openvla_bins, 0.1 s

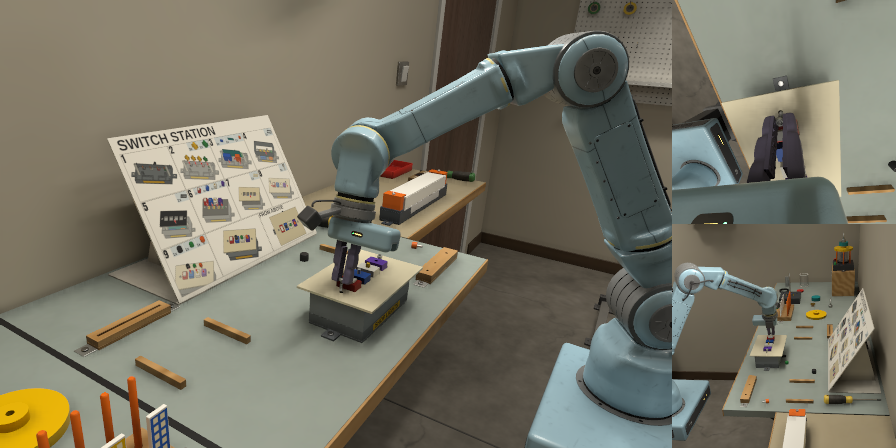R 8 77 780, -18 98 11, -85 -22 47, 8. Camera 437, 5 -94 -34

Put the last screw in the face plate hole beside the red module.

128 128 128 128 128 128 0
